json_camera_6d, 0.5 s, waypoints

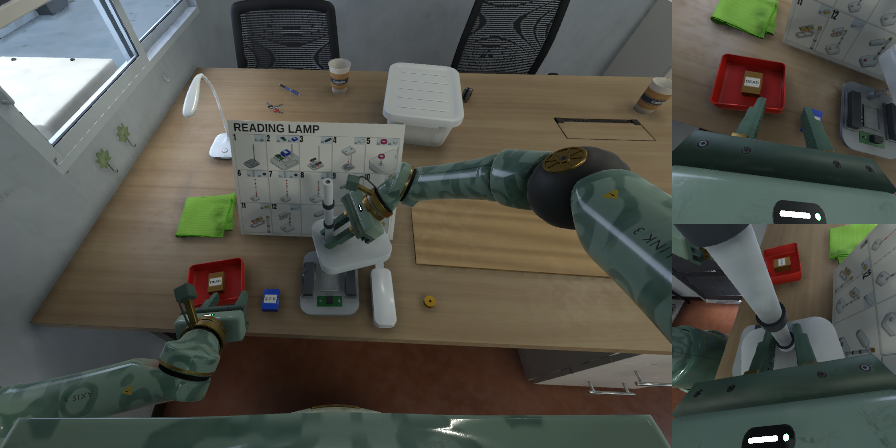R -17 31 665, -76 53 37, -26 -78 56, 25. L -224 156 616, -5 -24 97, 100 -7 4, 50. Base. Head 0 54. Camera 680, 0 -59 -81
{"right": {"position": [-0.017, 0.031, 0.665], "rotation": [-0.590, -0.333, -0.736, -0.263, -0.783, 0.564], "gripper": 0.025}, "left": {"position": [-0.224, 0.156, 0.616], "rotation": [-0.057, -0.969, -0.241, 0.997, -0.068, 0.039], "gripper": 0.050}, "base": [0.000, 0.000, 0.000], "head": [-0.004, 0.940]}

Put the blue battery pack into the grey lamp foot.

{"right": {"position": [-0.017, 0.031, 0.665], "rotation": [-0.590, -0.332, -0.736, -0.262, -0.783, 0.564], "gripper": 0.000}, "left": {"position": [-0.155, 0.192, 0.606], "rotation": [0.004, -0.969, -0.247, 1.000, 0.008, -0.016], "gripper": 0.050}, "base": [0.000, 0.000, 0.000], "head": [-0.002, 0.938]}
